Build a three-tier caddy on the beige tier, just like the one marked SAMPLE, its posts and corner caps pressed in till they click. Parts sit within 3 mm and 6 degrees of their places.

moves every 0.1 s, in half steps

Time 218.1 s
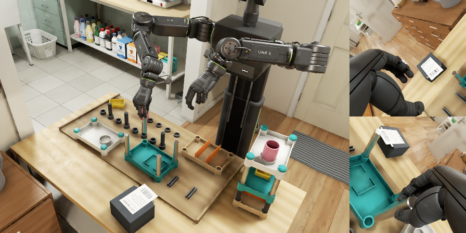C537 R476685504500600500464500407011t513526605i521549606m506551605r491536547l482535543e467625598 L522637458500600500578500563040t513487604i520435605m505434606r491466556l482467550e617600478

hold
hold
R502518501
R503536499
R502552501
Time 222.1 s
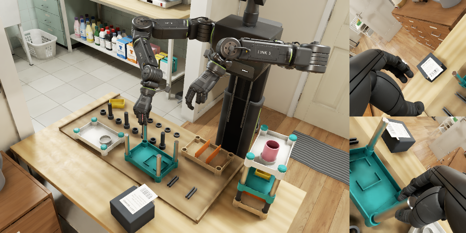C537 R476697504500600501464501407011t513526605i521549606m506551605r491536547l482535543e467630596 L522637457500600500578500563040t513487604i520435605m505434606r491466556l482467550e617601478

R502520501
R502512501
R504512501
R504512501
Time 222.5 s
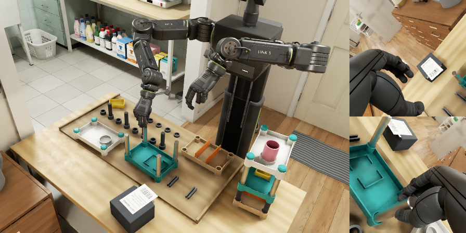C537 R476700504500600500464500407011t513526605i521549606m506551605r491536547l482535543e467631596 L522637458500600500578500563040t513487604i520435605m505434606r491466556l482467550e617601478

R502514501t503514495
R502514501
R501510503
hold
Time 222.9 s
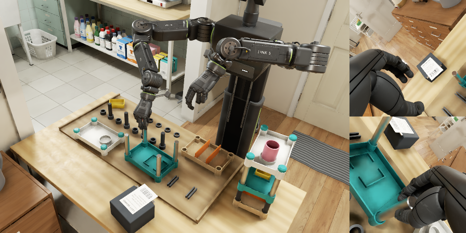C537 R476702504500600500464500407011t513526604i521549606m506551605r491536547l482535543e467633595 L522637458500600500578500563040t513487604i520435605m505434606r491466556l482467550e617601478

hold
hold
R502484501e499488497
R502466501e500478500 Le496500501
R502452501e500474500
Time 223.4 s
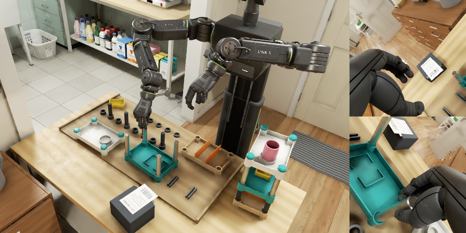C537 R476700504500600500464500407011t514526604i521549606m506551605r491536547l482535543e467631595 L522637457500600500578500563040t513487604i520435605m505434606r491466556l482467550e617600478

R504446501e501474504 Le496506499
R504444501
R502444501
R502446501
